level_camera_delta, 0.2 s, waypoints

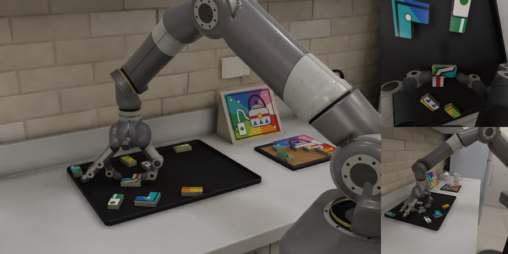R -172 543 1130, -4 100 0, -100 -4 5, 51, tips 0 -38 161, 30 122 159, 0 36 163, -30 121 160. Base. Camera 562, 0 33 94, 100 1 0

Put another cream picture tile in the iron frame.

R500500500500500500494t500505497i500502498m500495497r500504496 B500500500
